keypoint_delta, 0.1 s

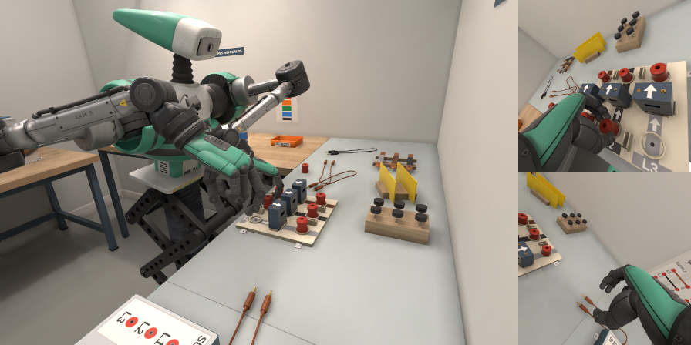R -57 225 432, 0 100 0, 99 0 -16, 38, tips 15 20 124, 23 73 126, 6 74 125, -10 40 66, -21 39 60. L 3 370 753, 0 100 0, -96 0 -28, 23, tips 15 -28 124, 23 -65 125, 6 -67 125, -10 -43 56, -22 -42 51. Base. Camera 1216, -2 36 93, 100 6 0

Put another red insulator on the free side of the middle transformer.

R500500500496500501504500500t500499500m500500500r500500500l500500500 L500504500515501504486501495t500490498i499504499m500505498r500501499l500500500 B500500500
